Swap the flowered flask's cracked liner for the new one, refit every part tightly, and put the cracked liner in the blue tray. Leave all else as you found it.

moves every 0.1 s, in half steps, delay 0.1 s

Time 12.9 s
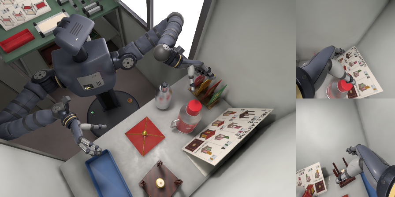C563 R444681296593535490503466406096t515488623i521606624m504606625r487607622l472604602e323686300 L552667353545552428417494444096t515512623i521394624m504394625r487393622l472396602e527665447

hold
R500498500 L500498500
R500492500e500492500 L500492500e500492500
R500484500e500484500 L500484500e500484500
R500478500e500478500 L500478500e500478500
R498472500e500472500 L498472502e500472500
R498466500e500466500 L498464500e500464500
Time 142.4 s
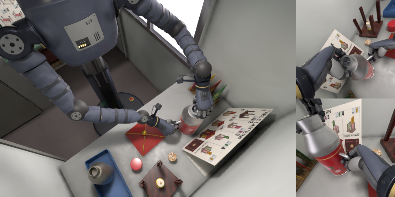C563 R531739331562564544558500418000t515551620i523547625m505538619r490543556l478542551e414678325 L551703337501600501491499600050t516485624i521418625m503422625r487427622l473425609e530668436

L500502502500606502500t499479496i500517498m501507499
L498502502500606502500t499478496
L498502502500606502500
L500502502502606502500m501508498
L500500502502606500500
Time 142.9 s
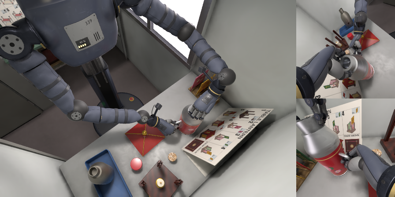C563 R531739331562564544558500418000t515551620i523547625m505538619r490543556l478542551e414678325 L551703337500600499571500570050t515485624i521418625m504422625r487427622l473425609e538659422

L500500502502600500500
L500500502500582500500
L502500502500558498500
L501500504502530498500
hold
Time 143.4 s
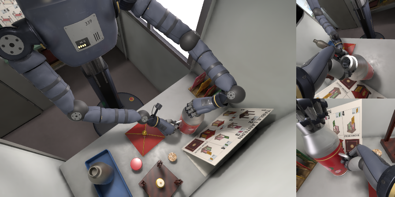C563 R532739332562564544558500419000t515551620i523547625m505538619r490543556l478542551e414678325 L551703336500600500600500494050t515485624i521418625m504422625r487427622l473425609e539652400

hold
Ri493480489
L500500500500500500500
hold
hold
hold
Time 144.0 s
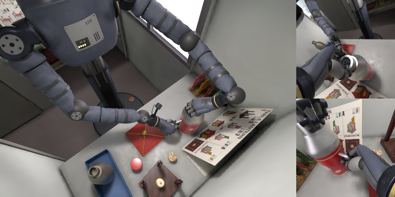C563 R532739332562564544558500419000t515551620i524547625m505538619r490543556l478542551e414678325 L551703337499600500600501493050t515485624i521418625m504422625r487427622l473425609e539651399

L502500502500502500500t499484498i500512499m501505499
L502500502500504498500t500495500i500504500m500502500
L502502502500506498500t500501500i500499500m500499500r500499500l500499500
L500502502498502500500t500502500i500498500m500498500r500497500l500497500
L500500500498480500500t500503500i500497500m501497500r500496500l500496500
L500500500500454498500t500505500i500496500m501497500r500494500l500494500
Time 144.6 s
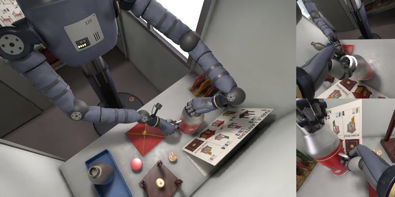C563 R532739331562564544558500418000t515551620i524547625m505538619r490543556l478542551e414678325 L551703337500600500600500490054t515487625i521416625m503419625r487426622l473424609e539651398

L500500502500430498500t500513500i500488500m501489500r500484500l500483498
L500500500498414500500t500519500i500483500m500479499r500479500l500479495
Rt505527483 L500498500498406500500t500522497i500477495m500475498r500472498l500481493
L498498500498406500500t500521493i500477489m500476492r500475494l500482490
L498498500498406500500t500522489i500475484m500482490r500474487l498479484
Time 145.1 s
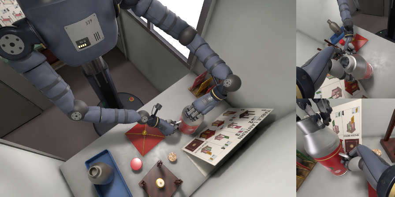C563 R531740331562564544558500418000t515551620i524547625m505538619r490543556l478542551e414678325 L551704337501600501585499553096t515508624i521395625m504396625r487401622l473400605e539658416

L498498500498406500500t499518489i500485489m500489492
L498498500498406500500t500511492i500495495m500492494r500490493
L498498498498410500500i500501500
L498498498498422500500m500497498l499497496
L496500498498440502500
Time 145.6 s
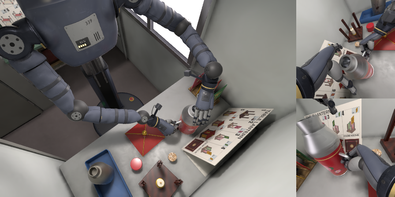C563 R531739331562564544558500419000t515551620i524547625m505538619r490543556l478542551e414678325 L551704337500600501514499599096t515532611i521375611m504376613r487374609l471382591e535663435

L498504500497464508500
L500506500494482513500
L502510500493488521500
L502514500491488525500
L502516500491488527500
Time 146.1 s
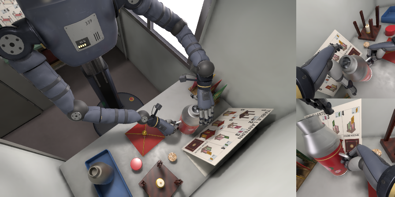C563 R531739331562564544558500419000t515551620i524547625m505538619r490543556l478542551e414678325 L551705337490599496480502598096t515532611i521375612m504375613r487374609l471381591e531666438

Rt504527483 L500516500488488529500
L500516500488486529500
L502516500490486529500
L502516500490486529500
L500518500488486529500
